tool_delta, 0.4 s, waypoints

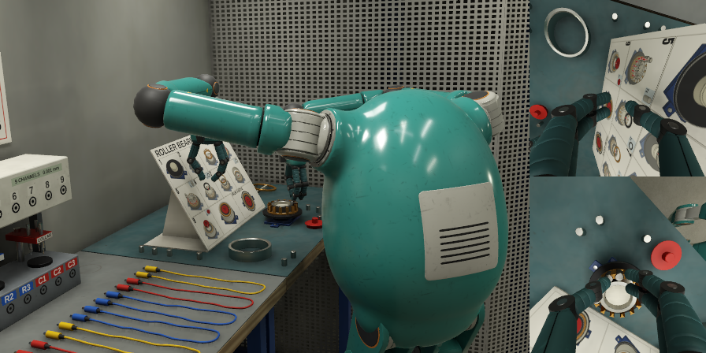R 75 500 1831, 0 100 0, 37 0 -93, 19, tips 0 -19 146, 12 17 146, -12 18 147. L -164 397 1678, -1 100 0, -98 -1 20, 20, tips 0 19 146, 12 -17 147, -12 -18 147. Base. Camera 577, -1 24 97, 100 3 0

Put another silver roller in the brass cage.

R511512493500500475501t500500500i500501500m500500499 L500500500500501500501t500500500i500501499m500500500 B500500500
